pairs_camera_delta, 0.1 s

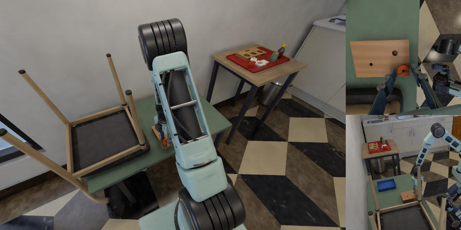R -42 146 852, 0 70 72, 68 52 -52, 48. Base. Camera 794, 0 -69 -72

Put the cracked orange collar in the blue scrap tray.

position x=+0 y=+0 z=+0 rotation rx=+0.0 ry=+0.0 rz=+0.0 grip=-18 | base forward=+0 left=+0 turn_left=+0.0
